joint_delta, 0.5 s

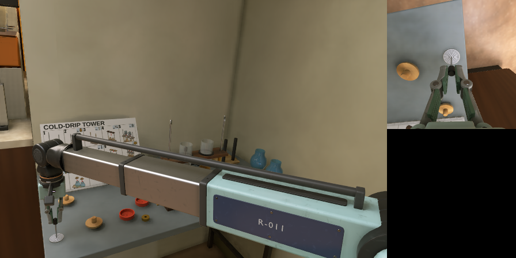R joints -30 84 194 194 0 -84 37, 776 426 844, 0 0 -100, 12 99 0, 12. Torso joints 673. Camera -78 466 1433, 81 -50 -32, -50 -86 9

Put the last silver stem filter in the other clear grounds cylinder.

R521529489489500471479488
